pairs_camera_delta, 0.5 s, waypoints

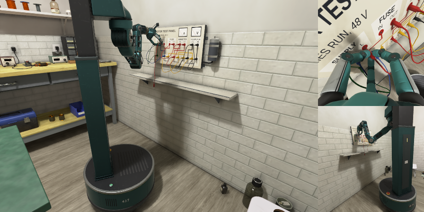R 16 -549 1420, 73 49 47, -25 84 -49, 8, tips 0 -11 152, 11 6 152, -12 7 152. Base. Camera 1133, 1 -93 -37

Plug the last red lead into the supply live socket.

position x=+3 y=-1 z=+2 grip=-8 thumb thumb_x=+0 thumb_y=+3 thumb_z=-2 index index_x=-12 index_y=-2 index_z=-6 middle middle_x=+14 middle_y=-5 middle_z=-8 | base forward=+0 left=+0 turn_left=+0.0
